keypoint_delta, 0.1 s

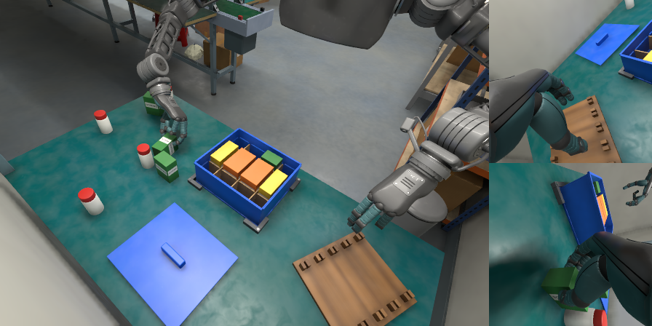R -197 585 613, -23 85 -47, 90 0 -44, 34, tips 15 22 124, 23 71 125, 6 71 125, -10 40 64. L 301 452 275, 0 100 -1, 82 0 57, 70, tips 15 -4 124, 24 -89 126, 7 -89 126, -10 -40 66. Base. Camera 630, 6 74 67, 100 -8 0

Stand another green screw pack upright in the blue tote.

R500500500513499493486499506t501512497i500493498m500493498r500500497 L500500500t500500500i500500500m500500500r500500500
